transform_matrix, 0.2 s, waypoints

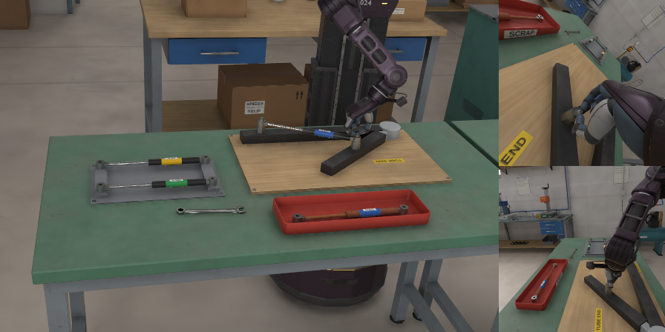R 518 -107 68, 0 0 -100, 18 -98 0, 3, tips 14 27 89, 15 49 92, 6 37 53, -8 34 48, -18 34 44. Base. Camera 2119 -576 843, -87 9 -48, 7 100 6
matrix: 0.983 0.185 -0.002 0.518 0.185 -0.983 -0.002 -0.107 -0.002 0.001 -1.000 0.068; gripper: 0.003; thumb: 0.014 0.027 0.089; index: 0.015 0.049 0.092; middle: 0.006 0.037 0.053; ring: -0.008 0.034 0.048; little: -0.018 0.034 0.044
base: 0.000 0.000 0.000

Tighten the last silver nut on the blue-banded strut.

matrix: 0.997 0.071 -0.002 0.520 0.071 -0.997 -0.001 -0.107 -0.002 0.001 -1.000 0.068; gripper: 0.001; ring: -0.009 0.034 0.048; little: -0.018 0.033 0.044
